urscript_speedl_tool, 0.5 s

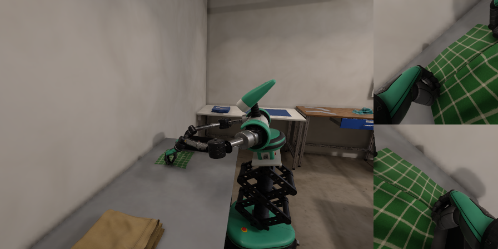R -67 667 1454, -2 100 0, -95 -2 30, 0, tips 17 45 120, 20 59 124, 4 58 124, -13 58 121, -28 60 109. L -126 667 1248, -3 100 1, 95 3 -31, 0, tips 15 -43 121, 21 -57 124, 4 -58 124, -13 -56 122, -28 -58 110. Base. Camera 681, 0 29 96, 100 1 0

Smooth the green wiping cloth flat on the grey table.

speedl(in_tool([-0.001, -0.007, 0.000, 0.00, 0.00, 0.00]), a=5) # right
rq_move(255) # right
set_thumb([0.002, 0.016, -0.009]) # right
set_index([0.001, -0.008, -0.003]) # right
set_middle([0.002, -0.005, -0.001]) # right
set_ring([0.000, -0.002, 0.000]) # right
set_little([0.000, -0.002, 0.000]) # right
speedl(in_tool([-0.001, 0.008, -0.001, 0.00, 0.00, 0.00]), a=5) # left
rq_move(255) # left
set_thumb([0.002, -0.023, -0.012]) # left
set_index([-0.001, 0.016, -0.006]) # left
set_middle([0.000, 0.011, -0.003]) # left
set_ring([0.000, 0.003, 0.000]) # left
set_little([0.001, 0.005, 0.000]) # left
set_base([0.000, 0.000, 0.000])
